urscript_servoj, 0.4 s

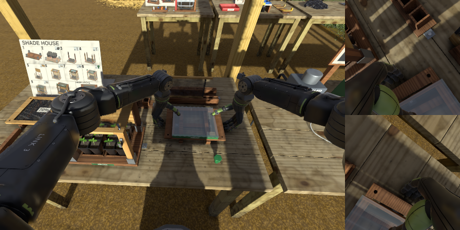R joints 82 32 -103 60 99 -68 120, 594 -200 46, 4 69 -72, -5 -72 -69, 78, tips 15 0 124, 21 93 125, 4 93 126, -13 94 122, -28 95 107. L joints 78 8 -94 50 82 -79 136, 595 37 45, 3 -57 -82, 3 -82 57, 78, tips 15 0 124, 21 -93 125, 4 -93 126, -13 -94 122, -28 -95 107. Torso joints 461. Base. Head 2 48. Camera 105 2 608, 67 3 -74, 4 -100 0
servoj([1.4288, 0.5557, -1.8028, 1.0420, 1.7230, -1.1818, 2.0906]) # right
rq_move(48) # right
set_thumb([0.015, 0.000, 0.124]) # right
set_index([0.021, 0.093, 0.125]) # right
set_middle([0.004, 0.093, 0.126]) # right
set_ring([-0.013, 0.094, 0.122]) # right
set_little([-0.028, 0.095, 0.107]) # right
servoj([1.3549, 0.1360, -1.6323, 0.8699, 1.4230, -1.3833, 2.3742]) # left
rq_move(47) # left
set_thumb([0.015, 0.000, 0.124]) # left
set_index([0.021, -0.093, 0.125]) # left
set_middle([0.004, -0.093, 0.126]) # left
set_ring([-0.013, -0.094, 0.122]) # left
set_little([-0.028, -0.095, 0.107]) # left
set_torso([0.461])
set_base([0.000, 0.000, 0.0000])
set_head([0.0414, 0.8331])

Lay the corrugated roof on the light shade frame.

servoj([1.4381, 0.5396, -1.8203, 1.0481, 1.7305, -1.1740, 2.1122]) # right
set_thumb([0.015, 0.001, 0.124]) # right
set_index([0.021, 0.094, 0.125]) # right
set_middle([0.004, 0.093, 0.125]) # right
servoj([1.3526, 0.1072, -1.6311, 0.8449, 1.4208, -1.3841, 2.3790]) # left
rq_move(48) # left
set_middle([0.004, -0.094, 0.125]) # left
set_base([0.000, 0.000, 0.0001])
